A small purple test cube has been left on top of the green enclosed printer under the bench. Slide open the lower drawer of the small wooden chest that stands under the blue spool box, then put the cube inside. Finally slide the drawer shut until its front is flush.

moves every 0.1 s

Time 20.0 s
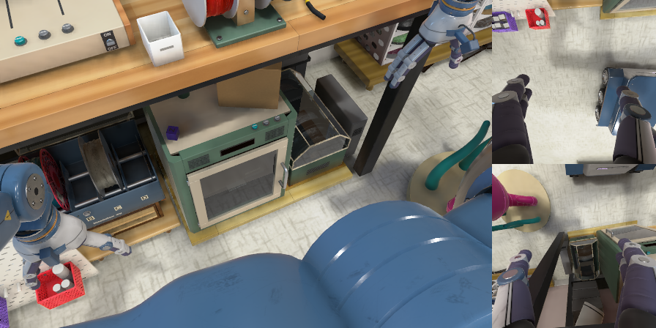C556 R590639399500600500405500470126t500425646i512574647m488574647e604510355 L427653304500600500595500530126t500575645i512426647m488426647e440550234

R501499498 L502493490499500500500
R500500499 L502494490
R500503500e498518507 L504496492e497476531
R500505499e498522506 L502500491e499490521
R500508498e498525506 L501503490e499493522
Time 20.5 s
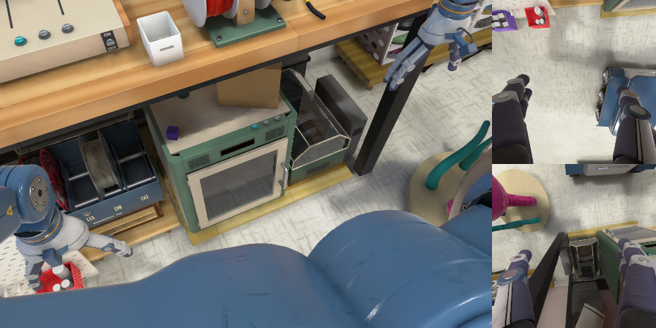C556 R590641399500600500405500470126t500425646i512574647m488574647e604511355 L427656304500600499595500530126t500575645i512426647m488426647e439544240

R501511498e498527506 L501506490e498495522
R501516499e498531507 L502509490e498498522
R501518499e498534507 L502512490e498501522
R500521498e498536507 L502515491e498501525
R500523498e497538507 L502518491e498501529
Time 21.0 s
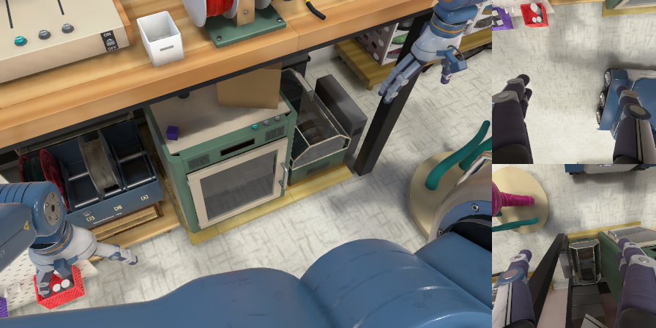C556 R590650399500600500405500470126t500425646i512574647m488574647e604521355 L427665303500600499595500530126t500575645i512426647m488426647e439552241

R500526499e497540508 L502520491e498500532
R501524499e498539508 L502519491e499502529
R501521499e498536507 L501516492e499505525
R501521498e498537506 L501516492501500500500e499507524
R500519498e498534506 L502514492e499506522
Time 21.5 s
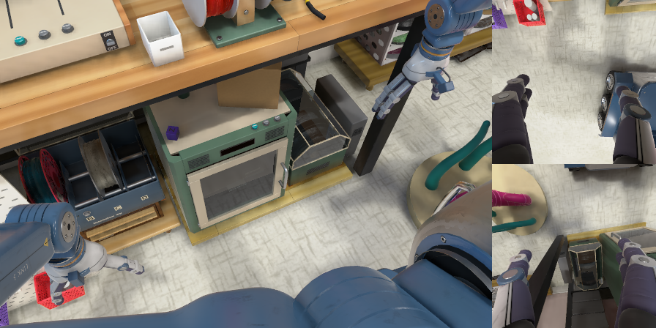C556 R590664399500600500405500470126t500425646i512574647m488574647e604534356 L427679303500600499595500530126t500575645i512426647m488426647e438562244

R500518499e498533506 L502513492e500506521
R500518499e498534506 L502514492e499505524
R501518498e498533506 L502513492e499504524
R501519498e498533506 L501513492e500505524
R500517499e498532506 L501512493e500505523
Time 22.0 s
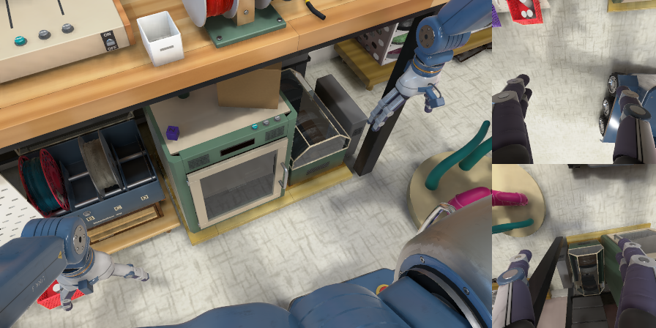C556 R590674399500600500405500470126t500425646i512574647m488574647e604545356 L427688303500600499595500530126t500575645i512426647m488426647e438572244

R500517499e498533506 L502513493e500505523
R500518499e498533506 L502514493e500506523
R501519499e498533506 L502514493e500507522
R501518499e498533506 L501514493e500507521
R501518499e498533505 L502514493e500508521
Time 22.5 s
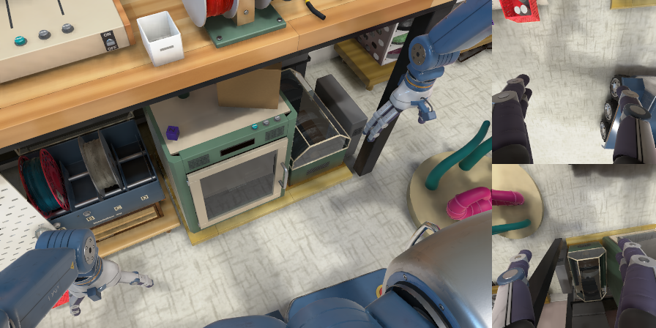C556 R590685399500600500405500470126t500425646i512574647m488574647e604555356 L427700303500600499595500530126t500575645i512426647m488426647e438583245

R500518499e498533505 L502514494e500508521
R500519499e498534505 L502515494e500510519
R500521499e498535505 L501516493e500510519
R500520498e498534506 L501516493e500509520
R501521498e498535506 L502517493e500508522
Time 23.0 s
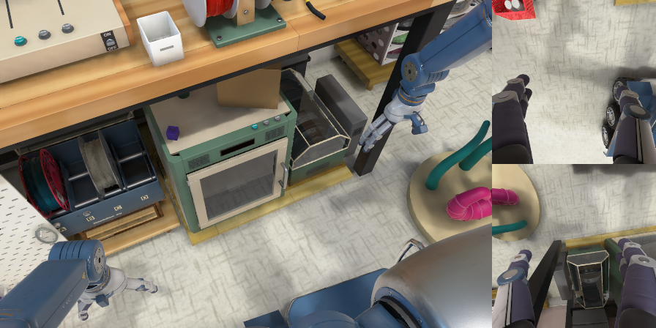C556 R590697399500600500405500470126t500425646i512574647m488574647e604567356 L427711303500600499595500530126t500575645i512426647m488426647e438594245

R501520499e498534506 L502516494e500509520
R500521499e498535506 L502516494e500510519
R500521499e498535505 L501517494e500510520
R500520499e498534506 L501517494e500510520
R501521499e498534505 L501517494e500511518
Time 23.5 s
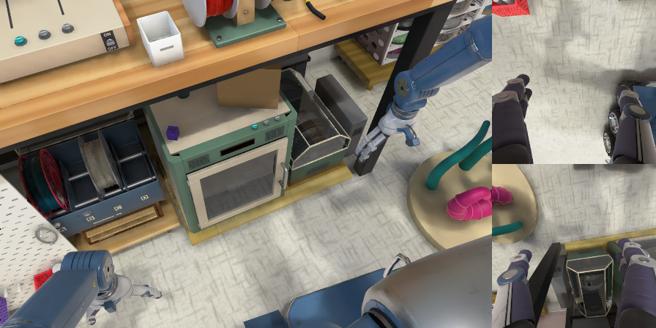C556 R590709399500600500405500470126t500425646i512574647m488574647e604579356 L427723303500600499595500530126t500575645i512426647m488426647e438606245

R501522499e498535506 L502518494e500511519
R500521499e498534506 L502517494e500511518
R500521499e498535505 L502518494e500511519
R500520499e498534505 L501518494e500511518
R501521499e498534505 L501517494e500513517
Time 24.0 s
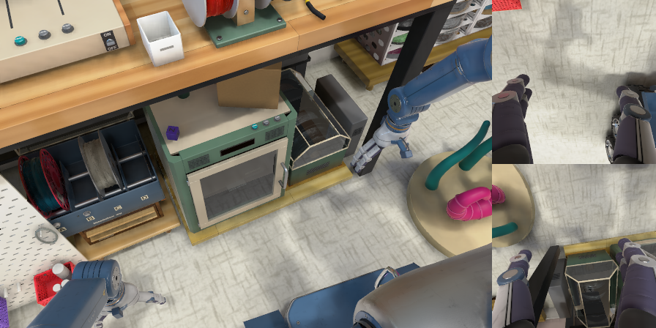C556 R590721399500600500405500470126t500425646i512574647m488574647e604591356 L427736303500600499595500530126t500575645i512426647m488426647e438618246

R501520499e498533505 L501516495e500512516
R500521499e498535505 L502518495e500512518
R500522499e498535505 L501519495e500512519
R500521499e498534505 L501518495e500513516
R501519499e499532504 L501515494e500516510
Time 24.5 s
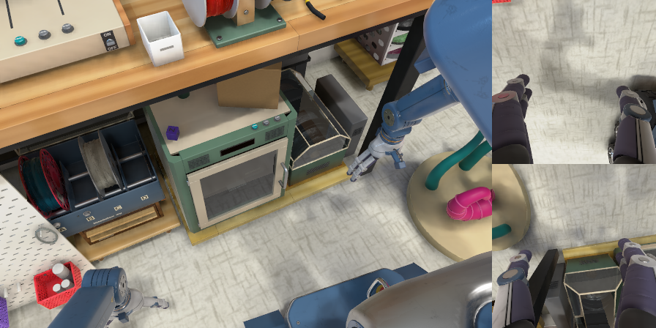C556 R590733399500600500405500470126t500425646i512574647m488574647e604603356 L427748303500600499595500530126t500575645i512426647m488426647e438630246

R500516499e499530503 L502512494501500500500e500519503
R500511499e499525504 L502509495e500511508
R500508499e499522505 L501505494e499501515
R501507499e499519505 L501502494e499495517
Le499492516
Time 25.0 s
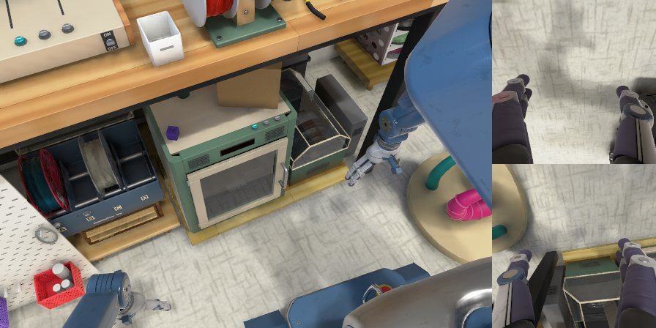C556 R590738399500600500405500470126t500425646i512574647m488574647e604610355 L427753303500600500595500530126t500575645i512426647m488426647e438639243

hold
hold
hold
L501496495500501501500t500492500i500508500m500508500
L501497498500502503500t500488500i500512500m500512500
L501497502501504506500t500489500i500511500m500511500
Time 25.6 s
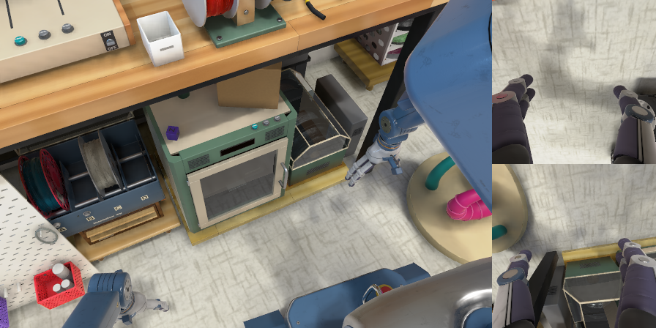C556 R590738399500600500405500470126t500425646i512574647m488574647e604610355 L427753304498600500596502529117t500568646i512434647m488434647e438638245

L501497507502506510500t500491500i500511500m500511500
L500498512503509512500t500493500i500511500m500511500
L500499516503511513500t500494500i500511500m500511500
L500501519503512513500t500494500i500511500m500511500
L501503521503512513500t500494500i500511500m500511500
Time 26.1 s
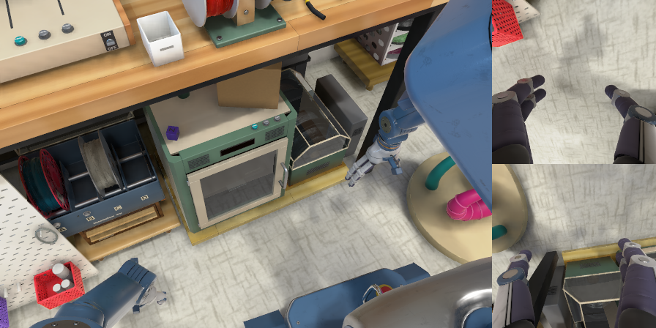C556 R590738399500600500405500470126t500425646i512574647m488574647e604610355 L426754313477597507597522512089t500556646i512450647m488450647e440629262

L501504522503513513500t500493500i500511500m500511500
L500505523503513513500t500492500i500511500m500511500
L499506524503513513500t500491500i500512500m500512500
L498506525503512513500t500491500i500512500m500512500
L498507526504512513500t500491500i500512500m500512500
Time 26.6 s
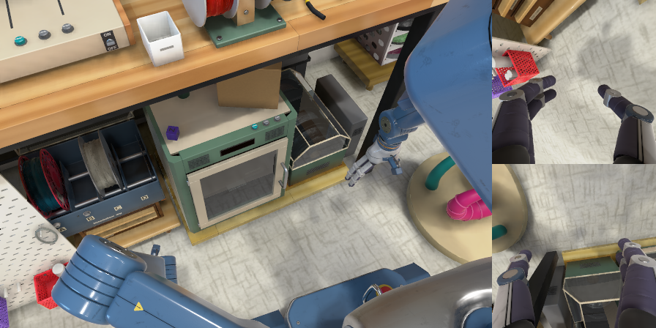C556 R590739399500600500405500470126t500425646i512574647m488574647e604610355 L426758327457588520589545491061t500544646i512467647m488467647e449628289

L498507526505512514500t500491500i500513500m500513500
L499508525506512514500t500489500i500513500m500513500
L499508524507511513500t500488500i500507500m500507500
L500508523507511514500t500487499i500506499m500506499
L500507521507510514500t500486499i500504499m500504499
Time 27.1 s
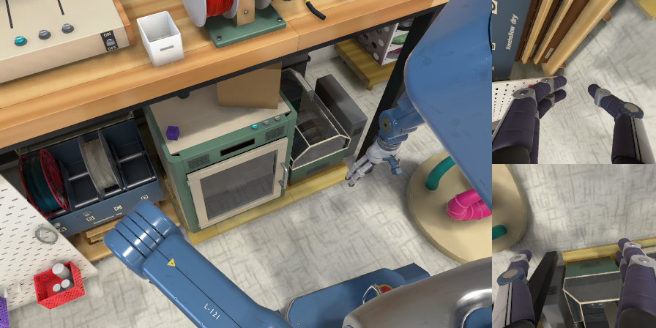C556 R590739399500600500405500470126t500425646i512574647m488574647e604610355 L425762342443572539571567479030t500528646i512481647m488481647e459639306

L500507520507510514500t500497499
L500507520508510514500t500492497i500509498m500509498
L501506518508510514500t500495500i500501500m500501500
L501506517508510514500t500497501
L500507517508509514500t500498501
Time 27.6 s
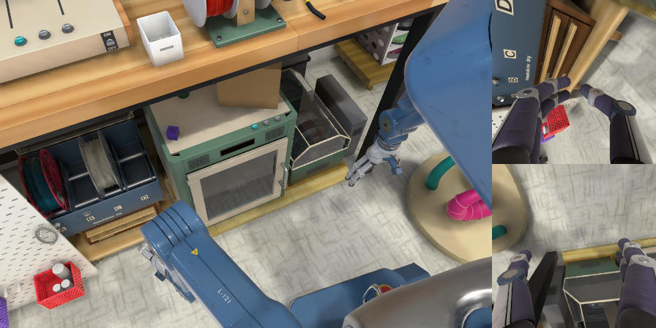C556 R590739399500600500405500470126t500425646i512574647m488574647e604610355 L426766353437549560547586479015t500518645i512486646m488486646e467656314

L500507517508509515500t500496498i500503499m500503499
L501507517508509515500t500490496i500509497m500509497
L501507517507509514500t500500501i500499501m500499501
L500508517507510513500
L501507516508510513500
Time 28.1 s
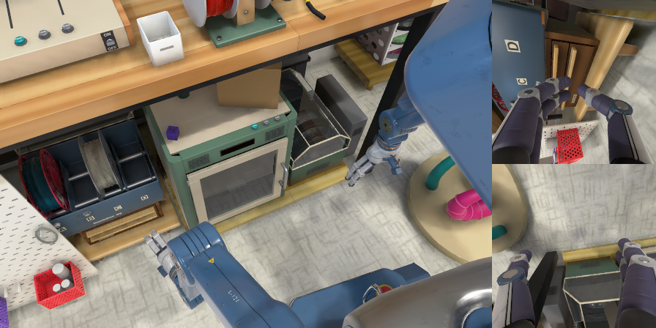C556 R590739399500600500405500470126t500425646i512574647m488574647e604610355 L426770364439523576520597487010t500515645i512487646m488487646e474676313

L501506514507509512500
L500504512505508510500i500499500m500499500
L500501508503506506500
L501499504502503503500
hold
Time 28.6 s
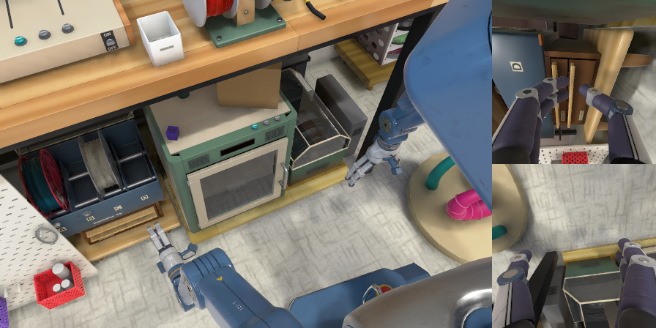C556 R590739399500600500405500470126t500425646i512574647m488574647e604610355 L427772370447507585504600495015t500516646i512485647m488485647e478691306

hold
L500498499
hold
L500498500
L498498502
L495498505500500501500
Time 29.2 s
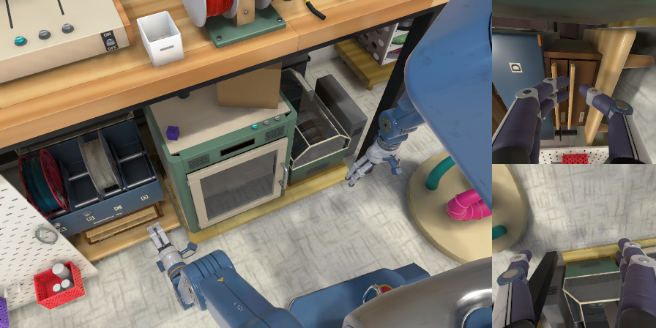C556 R590739399500600500405500470126t500425646i512574647m488574647e604610355 L426772371447506585504600495015t500516646i512485647m488485647e479691306

L492498510
L490498513
L492498513501500500500
L495496510
L498496507
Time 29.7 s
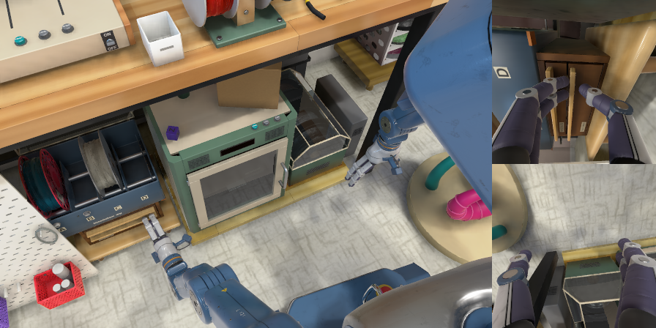C556 R590739399500600500405500470126t500425646i512574647m488574647e604610355 L421773378447505585503600496015t500516646i512485647m488485647e481698301

L499495503
hold
hold
Lt500494500i500504500m500505500
hold
Lt500494500i500505500m500506500
